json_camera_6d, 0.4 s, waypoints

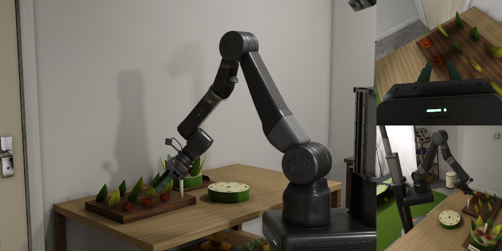R -110 220 1754, -70 72 -7, -22 -12 97, 40. Base. Camera 533, -1 -99 -13
{"arm": {"position": [-0.110, 0.220, 1.754], "rotation": [-0.686, -0.688, -0.238, -0.215, -0.120, 0.969], "gripper": 0.040}, "base": [0.000, 0.000, 0.000]}

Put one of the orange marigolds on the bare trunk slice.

{"arm": {"position": [-0.150, 0.268, 1.748], "rotation": [-0.686, -0.688, -0.238, -0.216, -0.120, 0.969], "gripper": 0.040}, "base": [0.000, 0.000, 0.000]}
